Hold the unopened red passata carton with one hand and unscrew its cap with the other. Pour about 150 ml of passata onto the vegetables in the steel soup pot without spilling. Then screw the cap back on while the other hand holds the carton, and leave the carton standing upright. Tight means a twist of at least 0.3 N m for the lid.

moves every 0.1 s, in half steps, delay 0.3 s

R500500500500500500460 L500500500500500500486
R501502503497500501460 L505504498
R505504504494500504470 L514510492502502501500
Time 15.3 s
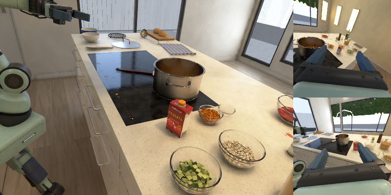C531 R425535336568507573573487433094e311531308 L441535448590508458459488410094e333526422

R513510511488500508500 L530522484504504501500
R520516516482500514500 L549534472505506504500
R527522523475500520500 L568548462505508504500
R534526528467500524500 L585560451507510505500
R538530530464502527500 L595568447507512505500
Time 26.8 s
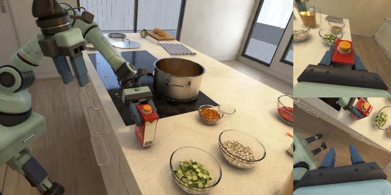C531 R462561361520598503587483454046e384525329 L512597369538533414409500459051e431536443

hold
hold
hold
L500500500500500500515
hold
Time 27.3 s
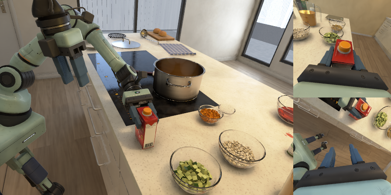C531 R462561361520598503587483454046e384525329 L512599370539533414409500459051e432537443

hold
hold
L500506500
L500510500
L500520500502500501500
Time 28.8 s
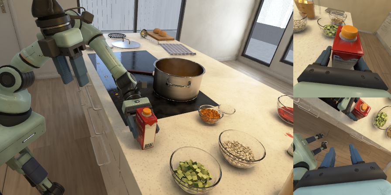C531 R462561361520598503587483454046e384525329 L512609370538537415409500459066e435540442

L499504502499500502500
L499508502499498502493
hold
hold
L500502500500500500493
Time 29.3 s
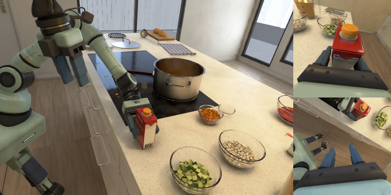C531 R462561361520598503587483454046e384525329 L512610370538538415409500459066e436541442

hold
L500500500500500500493
hold
L500500500500500500493
L500500500500500500504
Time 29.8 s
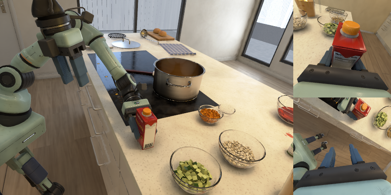C531 R462561361520598503587483454046e384525329 L512611370538538416409500459051e436541442

hold
hold
hold
hold
R503500499 L500494500
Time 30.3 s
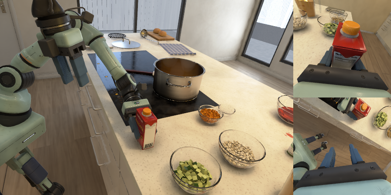C531 R462561361520598503587483454046e384525329 L512611370538538416409500459051e436541442

R506502500 L498486499
R515504501 L489472496
R522508504500502500500 L478458491500502496500
R528510504 L453456484499502491500
R533512504 L431458478501504485500
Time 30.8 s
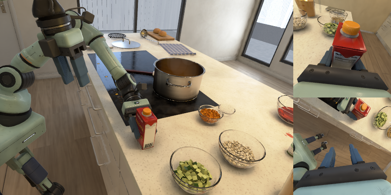C531 R462561361520598503587483454046e385525329 L512610370538538416409499459051e436541442

R537516504 L407468469503506482500
R537520504 L392476463504506478500
R533530504 L390486462504506478500
R529540503 L398490465502506479500
R523548502500502500500 L420494474502506484500
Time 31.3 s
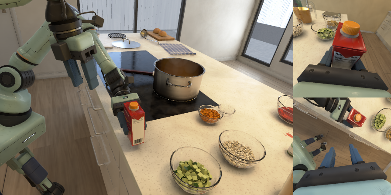C531 R468563362520598503587483453046e390527332 L500603366539536415408507460051e428534443

R518550503 L443496480501504487500
R512542502 L469498490
R508532501
hold
L498498499
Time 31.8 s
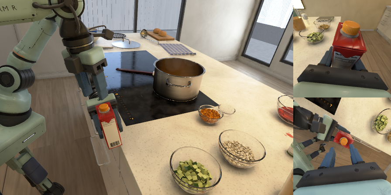C531 R474571363520598503587484453046e394530333 L483602360541533415409519464051e420528443

R500502500
hold
hold
R500504500
R502508501
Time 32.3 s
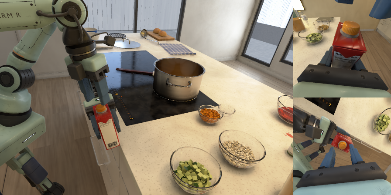C531 R475574363520598503587484453046e395531332 L482602359541532415409520464051e420527443

R504516500
R506524500
R506530500
R506530500
R504524500
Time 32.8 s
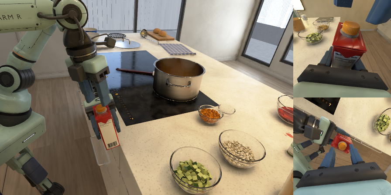C531 R475576363520598503587483453046e395531332 L482602359541532415409520464051e420527443

R504518500
hold
hold
R500502500
R498500499500500500460
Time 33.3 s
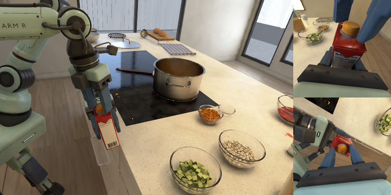C531 R476581363520598503587484453046e396532332 L482602359541532415409520464051e420527443

R498500499500500500460
R500500500501500498474
hold
hold
R500500500500500500500
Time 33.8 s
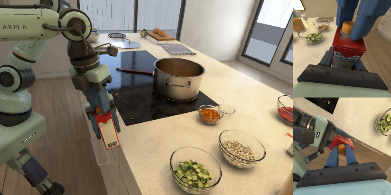C531 R476581363520598503587484453026e396532332 L482602359541532415409520464051e420527443

R500500500500498500500
R500500500496484499500
R500498500492462499500
R498498499484426498500
R498500499475390497500e508510484
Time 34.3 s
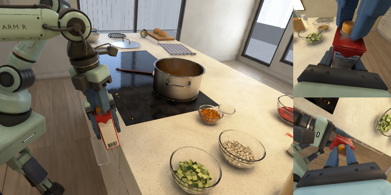C531 R476581363520598503587483453026e396532331 L482602359541532415409520464051e420527443

R498500499472366496500
R500500500470356495500
R500500500469356497500
R500498500469356497500
R500498500469356497500
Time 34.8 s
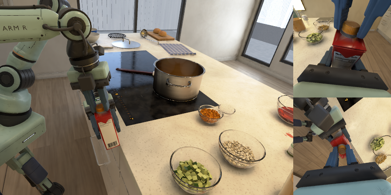C531 R476581363521598503597479513026e396533330 L482602359541532415409520464051e420527443

R498498499472356496500
R498498499472356496500e508514484
R498498499470356495500
R498498499469356497500
R500498500469356497500
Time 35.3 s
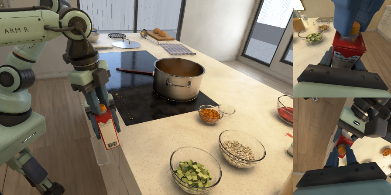C531 R476581363521598503540489591026e398535327 L482602359541532415409520464051e420527443

R500498500469356497500
R500498500469356497500e512516485
R498498499470356495500
R498498499470356495500
R498500499469356497500
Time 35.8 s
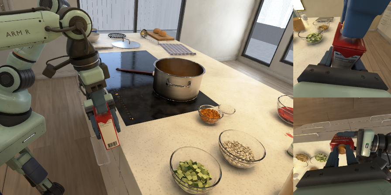C531 R476581363521598503444509583026e400537325 L482602359541532415409520464051e420527443

R498500499469356497500
R498498499469356497500e512520492
R500498500469356497500
R498498499469356497500
R500498500470356495500
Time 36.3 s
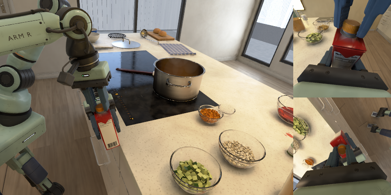C531 R476581363521598503402521495026e402540322 L482602359541532415409520464051e420527443

R498498499470356495500
R500498500472364496500e512516492
R498494499479402498500
R498492499487444499500
hold
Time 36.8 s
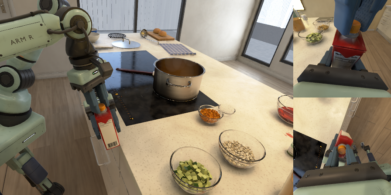C531 R476581363521598503454513412026e404543321 L482602359541532415409520464051e420527443

hold
hold
hold
R497492501
R496484500 L501496503
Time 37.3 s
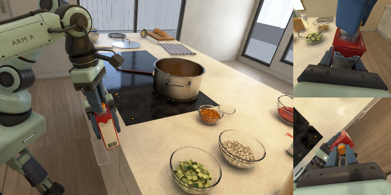C531 R476580362520598503486506401026e405545320 L482602359541532415409520464051e420527443

R487468499 L505496508500498500500
R479458498 L512494518497496501500
R469454497 L524492537497492503500
R461456496 L535486554494490504500
R461468496 L550476575493484508500
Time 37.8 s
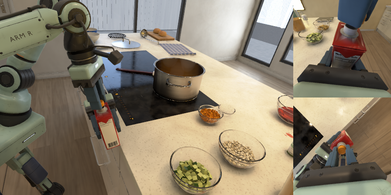C531 R475577362520598503486506401026e405544321 L482601360541532415409520464051e420527443

R467478496 L562464590490478509500
R480490497 L569450599489472511500
L571438605487470512500
L573430605486468514500
L573424605484466513500
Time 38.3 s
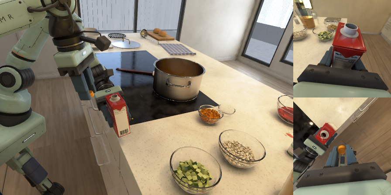C531 R468570361521598503486506401026e400540319 L491598373548531418412514454051e417526446

L571422605484466513500
L571420605484464513500
L569420604484466513500
L571420605486466514500
L571424606486466514500
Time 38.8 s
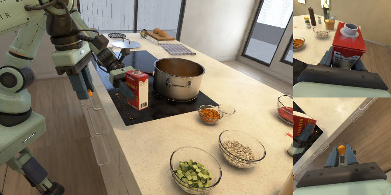C531 R468569361520598503486506401026e399539319 L505584394563528427424500435051e410523448

L572430609486466514500
L571444611484464513500
L573458612484466513500
L575474617485466511500
L578486620487468512500
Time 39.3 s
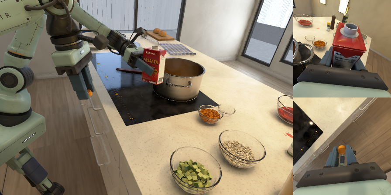C531 R468569361521598503486506401026e399539319 L519569415576529441442486419051e406522449

L579496623487468512500
L579502623487468512500
L576504621487468512500
L573502616487470512500
L565498604488472510500
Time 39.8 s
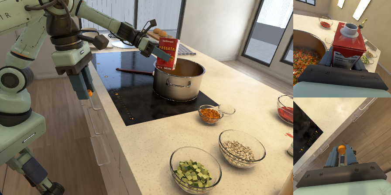C531 R468569361521598503486506401026e399539319 L535565439585531457464473411051e413526451

L554494587491476507500
L538486562494482504500
L525480542497488503500
L513476522497494501500
L505478508
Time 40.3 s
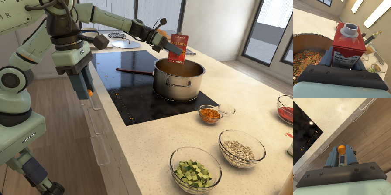C531 R468569362521598503486506401026e399539319 L548566461589535471484464408051e425534453

L501482503
L500486500
hold
L498494499
hold
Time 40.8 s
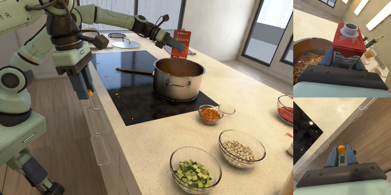C531 R468569361520598503486506401026e399539319 L550563465590535473488462408051e428537454

hold
hold
hold
hold
L498496499
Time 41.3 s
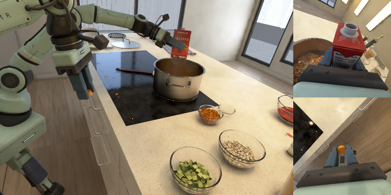C531 R468569361520598503486506401026e399539319 L550562465590535474488462408051e428537453

hold
hold
L498496499
hold
hold
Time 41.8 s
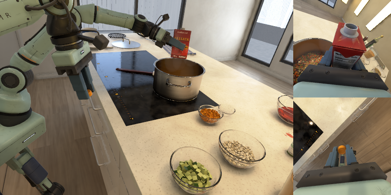C531 R468569361520598503486506401026e399539319 L550562465590535474488462408051e428537453

hold
hold
hold
hold
hold
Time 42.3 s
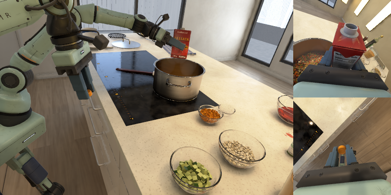C531 R468569361520598503486506401026e399539319 L550562465590535473488462408051e428537453

hold
hold
L497500490484500502500
L496504481468500505500
L495510474455500506500
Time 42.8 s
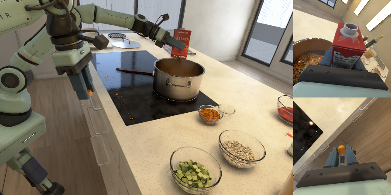C531 R468569361520598503486506401026e399539319 L550562465590535474488462408051e428537453

L495512474450500507500
L496514477450500507500
L496512477450500508500
L495510479450500508500
L495506479448500508500
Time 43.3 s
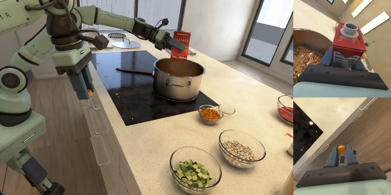C531 R468569361520598503486506401026e399539319 L550564461589531466489441420051e428538454

L495500479448500506500
L494496476448500506500
L496492473450500507500
L494492470450500508500
L494492466450500508500
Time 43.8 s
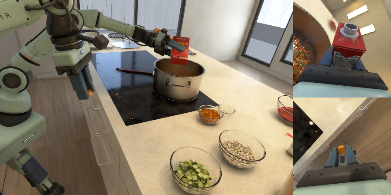C531 R468569361520598503486506401026e399539319 L549566457588521456493416446051e429539456

L494494466450500508500
L493492467448500506500
L494492472448500506500
L495492479448500506500
L498492489452500507500
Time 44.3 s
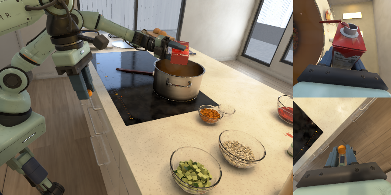C531 R468569361520598503486506401026e399539319 L548565451587509451498402479051e429540457

L500494494466500506500
hold
L498498499
hold
hold
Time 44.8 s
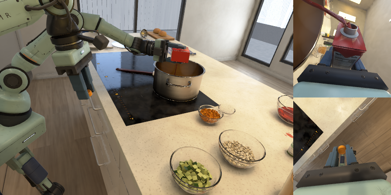C531 R468569361520598503486506401026e399539319 L548564447587496451502401511051e429540457

hold
hold
hold
hold
hold
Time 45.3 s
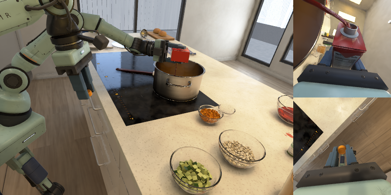C531 R468569361520598503486506401026e399539319 L548564447587496451502401512051e429540457

hold
hold
hold
hold
hold
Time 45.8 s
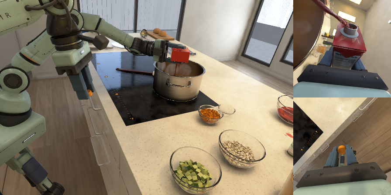C531 R468569361520598503486506401026e399539319 L548564447587496451502401512051e429540457

hold
hold
hold
hold
hold
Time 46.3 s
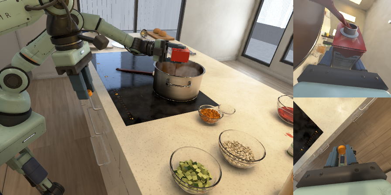C531 R468569361520598503486506401026e399539319 L548564447587496451502401512051e429540457

hold
hold
hold
hold
hold
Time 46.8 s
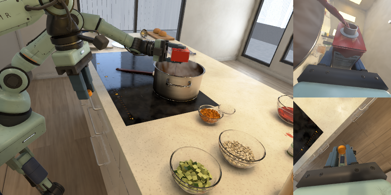C531 R468569361520598503486506401026e399539319 L548564447587496451502401512051e429540457

hold
hold
hold
hold
hold
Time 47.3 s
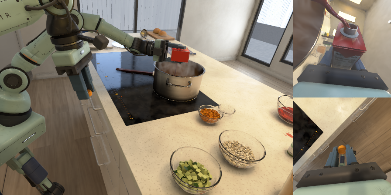C531 R468569361520598503486506401026e399539319 L548564447587496451502401512051e429540457

hold
hold
hold
hold
hold
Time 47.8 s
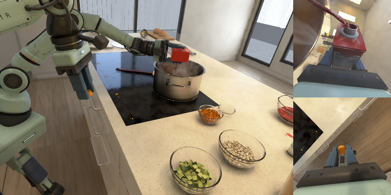C531 R468569361520598503486506401026e399539319 L548564447587496451502401512051e429540457

L500498500503500499500
L500500500517500496500
L499500502532500495500
L501502509543500493500
L502502518550500493500
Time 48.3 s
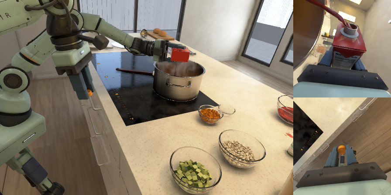C531 R468569361520598503486506401026e399539319 L548564447587496451502401512051e429540457

L503502525550500492500
L504502529550500492500
L504502534550500492500
L504502534552500492500
L504502534552500492500
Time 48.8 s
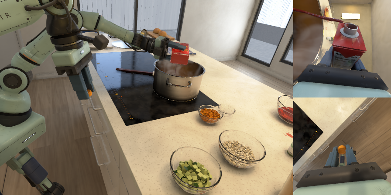C531 R468569361520598503486506401026e399539319 L548565450587508451498402481051e429540457

L504502529550500492500
L503502525550500492500
L503502520550500492500
L501500520550500492500
L502500522550500492500
